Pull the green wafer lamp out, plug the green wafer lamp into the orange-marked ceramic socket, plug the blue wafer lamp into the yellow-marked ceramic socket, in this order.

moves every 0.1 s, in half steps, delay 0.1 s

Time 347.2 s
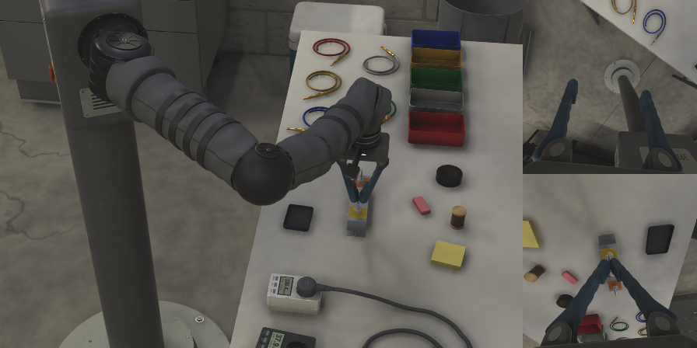C540 R544795583501600510401500515002e495717510 L469728706500600500522500402124e422678773

R500508500
R500510500
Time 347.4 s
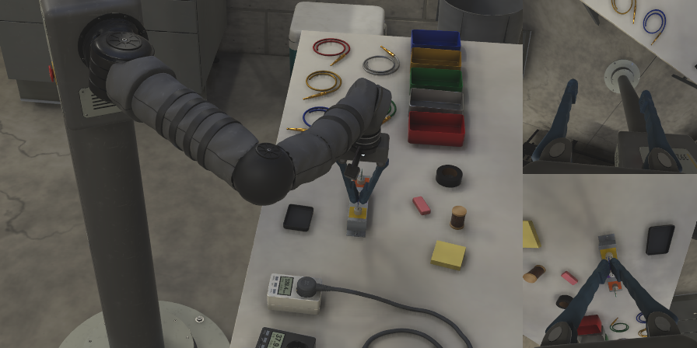C540 R544795583501600510401500515002e495717510 L469728706500600500522500402124e422678773

R500512500
R500512500
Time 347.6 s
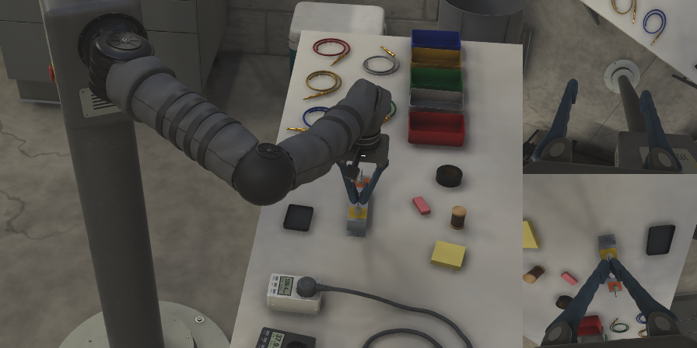C540 R544796583501600509401500515002e495717510 L469728706500600500522500402124e422678773

R500514500
R500516500
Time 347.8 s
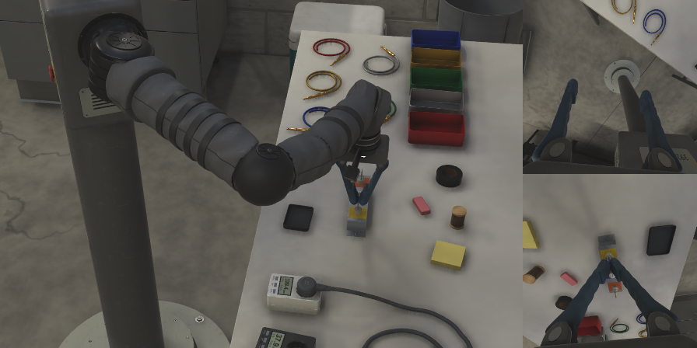C540 R544796583501600509401500515002e496717510 L469728706500600500522500402124e422678773

R500516500
hold
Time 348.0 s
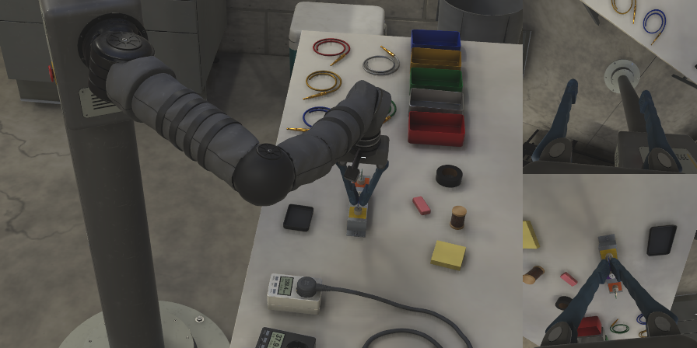C540 R544797583501600509401500515002e496718510 L469728706500600500522500402124e422678773

hold
R500506500
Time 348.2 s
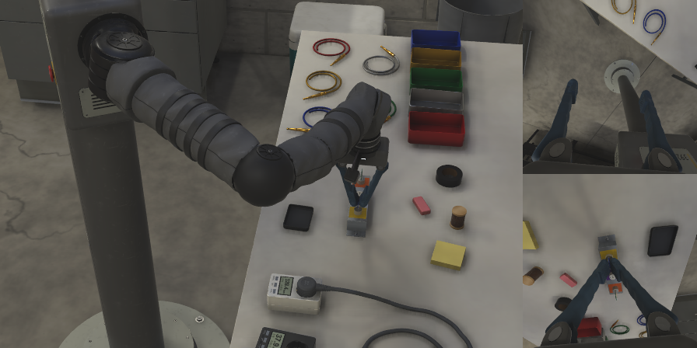C540 R544798583501600509401500515002e496718511 L469728706500600500522500402124e422678773

hold
R500504500
hold
hold
R500500500
hold
hold
hold
R500500500500500500524
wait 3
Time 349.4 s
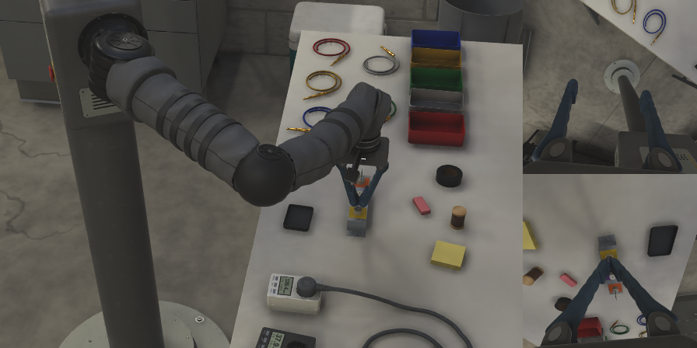C540 R544798583501600509401500515002e496718511 L469728706500600500522500402124e422678773

hold
hold
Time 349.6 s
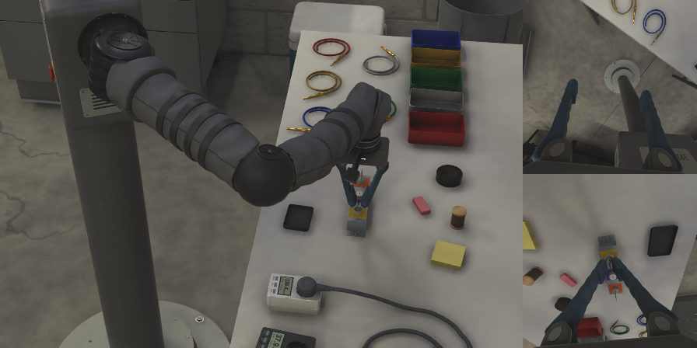C540 R544798583501600509401500515021e496718511 L469728706500600500522500402124e422678773

R500496500
R500486500
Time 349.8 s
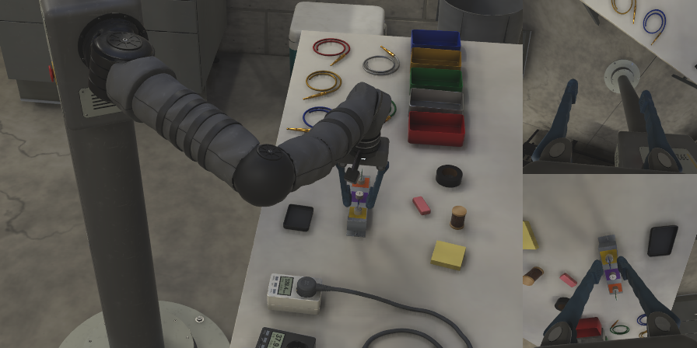C540 R544798583501600509401500515030e496718510 L469728706500600500522500402124e422678773

R498468500
R492442501
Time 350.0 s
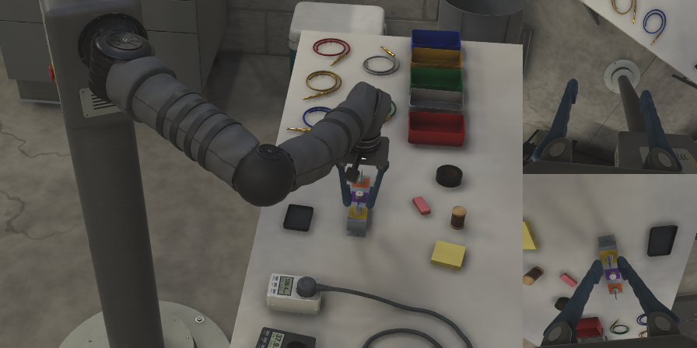C540 R544797583501600509401500515030e496718510 L469728706500600500522500402124e422678773

R482420503
R465402507
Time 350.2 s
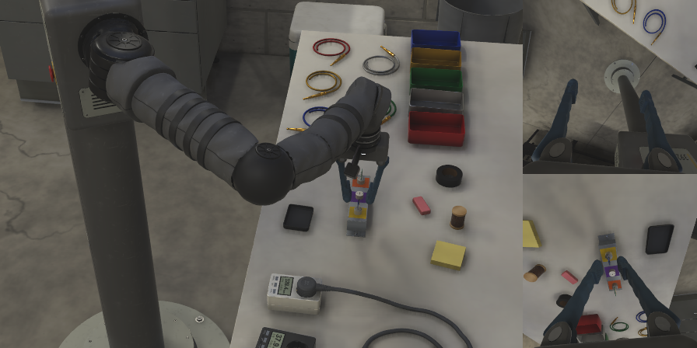C540 R544793584502600510401500515030e495716510 L469728706500600500522500402124e422678773

R453402511
R451414511
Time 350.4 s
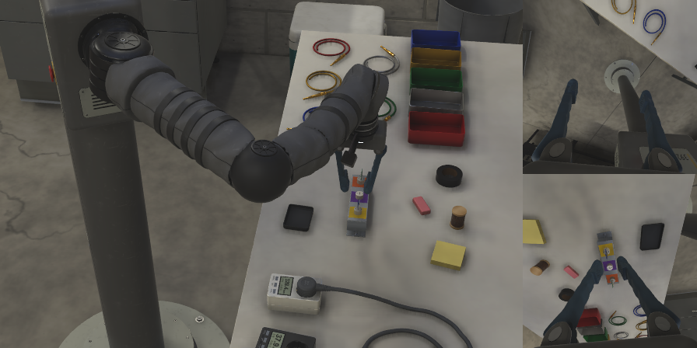C540 R542785584502600510401500515030e494714509 L469728706500600500522500402124e422678773

R461436507
R476464504
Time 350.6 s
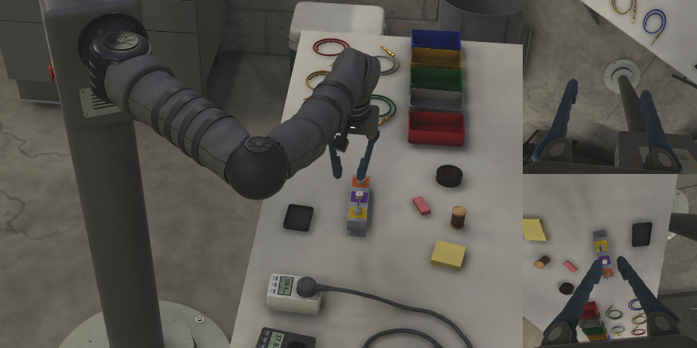C540 R538778585502599510401501515030e493711507 L469728706500600500522500402124e422678773

R490484502
hold
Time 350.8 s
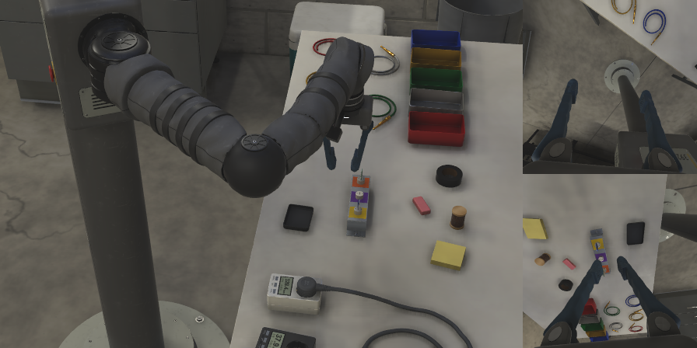C540 R535773585502600510401501515030e492709507 L469728706500600500522500402124e422678773

hold
hold
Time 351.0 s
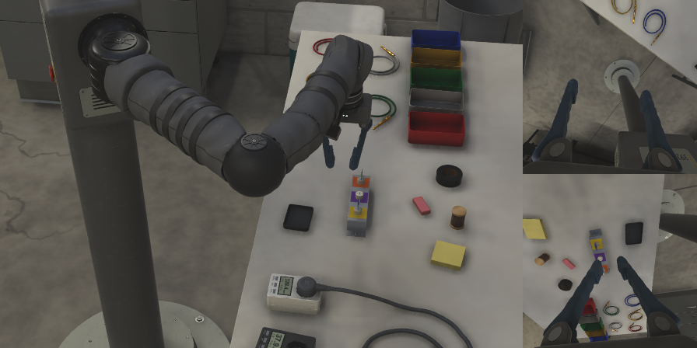C540 R535773585502600510401500515030e492709507 L469728706500600500522500402124e422678773

hold
hold
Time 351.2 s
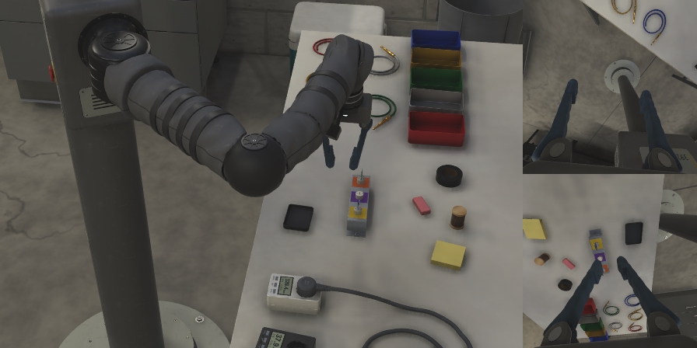C540 R535773585501600510401500515030e492709507 L469728706500600500522500402124e422678773

hold
hold
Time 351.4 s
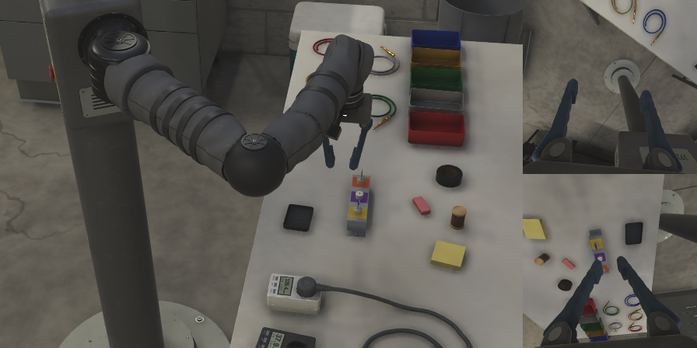C540 R535773585501600509401500515030e492709507 L469728706500600500522500402124e422678773

hold
hold
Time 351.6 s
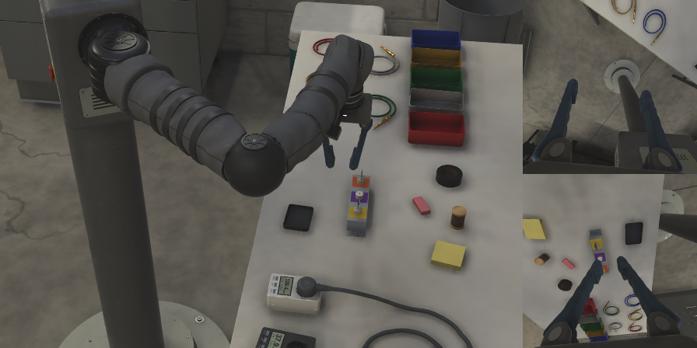C540 R535773585501600509401500515030e492709507 L469728706500600500522500402124e422678773

done
